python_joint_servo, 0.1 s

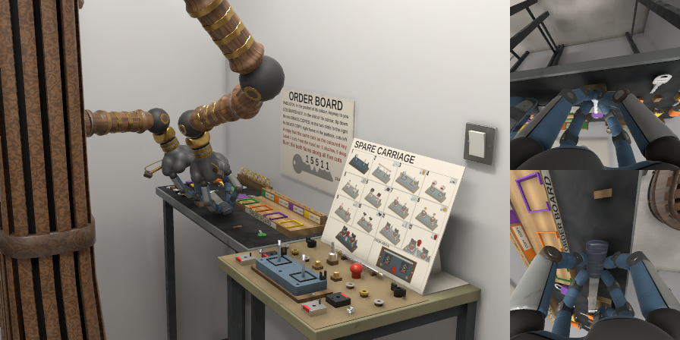R joints -1 44 -108 81 22 -74 -25, 463 197 42, 36 3 -93, -60 77 -21, 36, tips 0 -30 175, 26 8 175, 4 26 177, -25 -6 176. L joints 9 -23 13 108 21 -63 -82, 445 358 37, 44 -9 -90, -49 81 -32, 10, tips 0 9 178, 11 -2 179, -1 -20 180, -21 0 179. Torso joints 679. Base. Camera -354 -1538 598, 46 86 -23, 88 -47 0
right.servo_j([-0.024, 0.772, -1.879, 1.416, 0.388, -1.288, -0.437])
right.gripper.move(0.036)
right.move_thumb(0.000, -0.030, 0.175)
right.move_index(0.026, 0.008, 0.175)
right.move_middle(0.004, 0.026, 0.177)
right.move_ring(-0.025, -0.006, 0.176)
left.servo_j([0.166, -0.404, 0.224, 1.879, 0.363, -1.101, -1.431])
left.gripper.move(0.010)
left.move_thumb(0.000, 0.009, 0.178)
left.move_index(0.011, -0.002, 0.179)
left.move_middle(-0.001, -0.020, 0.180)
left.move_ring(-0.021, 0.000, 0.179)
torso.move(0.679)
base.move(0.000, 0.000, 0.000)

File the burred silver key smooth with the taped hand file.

right.servo_j([-0.035, 0.773, -1.870, 1.409, 0.389, -1.281, -0.439])
right.gripper.move(0.021)
right.move_thumb(0.001, -0.011, 0.165)
right.move_index(0.007, -0.016, 0.165)
right.move_middle(-0.014, 0.002, 0.161)
right.move_ring(-0.004, 0.015, 0.164)
left.servo_j([0.165, -0.401, 0.223, 1.872, 0.360, -1.100, -1.430])
left.gripper.move(0.000)
left.move_thumb(0.000, -0.004, 0.171)
left.move_index(-0.010, 0.000, 0.165)
left.move_middle(0.000, 0.002, 0.166)
left.move_ring(0.000, 0.000, 0.167)
